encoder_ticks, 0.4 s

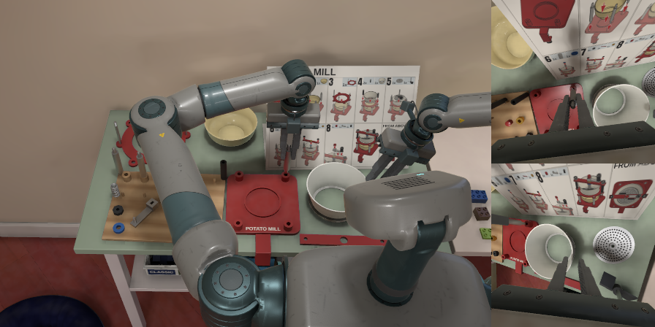R joints 117 37 -125 118 -71 48 -113, 528 -115 109, 0 31 -95, 1 -95 -31, 26. L joints 91 30 -86 101 92 -94 72, 600 114 122, 0 0 -100, 1 -100 0, 16. Torso joints 615. Base. Camera -299 214 1131, 65 1 -76, 3 -100 1
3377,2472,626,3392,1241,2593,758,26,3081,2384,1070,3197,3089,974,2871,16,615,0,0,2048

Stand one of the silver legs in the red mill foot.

3377,2472,626,3392,1241,2593,758,26,3074,2384,1068,3198,3082,979,2871,9,615,0,0,2048
